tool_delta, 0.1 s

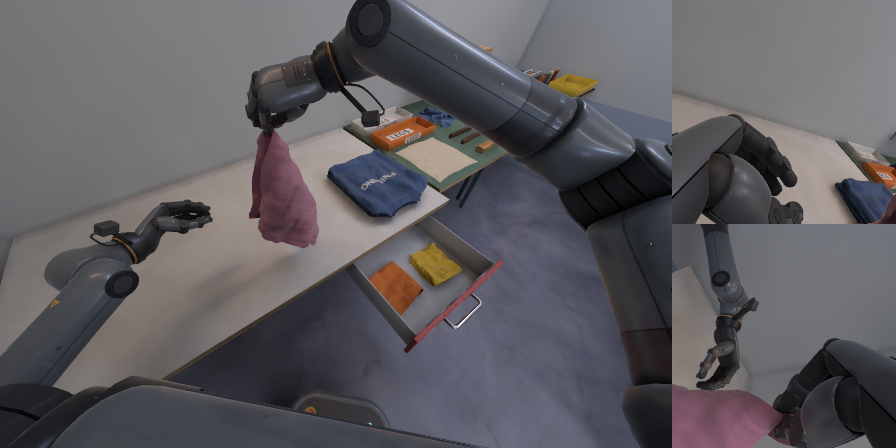R -124 199 413, -50 76 42, -83 -28 -49, 0, tips 12 44 123, 24 48 124, 6 54 128, -13 48 121. L -315 399 378, 80 38 47, 51 -1 -86, 15, tips 18 -33 122, 25 -63 124, 6 -66 124, -14 -66 121. Base. Head 9 49. Camera 1436, 0 75 66, 100 0 0

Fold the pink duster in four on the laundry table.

R500500500t511536479i498478488m500482490r499501500 L505506529500500500505t499505502i500497501m500500500r500500500 B500500500
